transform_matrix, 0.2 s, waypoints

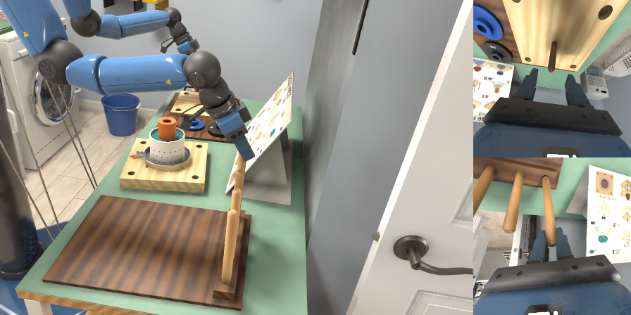R 647 -344 229, 49 8 -87, -17 99 0, 19. L 531 405 168, 49 -9 -86, 17 98 0, 55. Base. Camera 529 -1092 664, 11 85 -51, 99 -8 9
right matrix: -0.854 -0.168 0.492 0.647 -0.146 0.986 0.084 -0.344 -0.500 0.000 -0.866 0.229; gripper: 0.019
left matrix: -0.851 0.174 0.495 0.531 0.148 0.985 -0.092 0.405 -0.503 -0.005 -0.864 0.168; gripper: 0.055
base: 0.000 0.000 0.000

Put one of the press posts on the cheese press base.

right matrix: -0.852 -0.181 0.492 0.644 -0.156 0.984 0.090 -0.333 -0.500 0.000 -0.866 0.261; gripper: 0.000
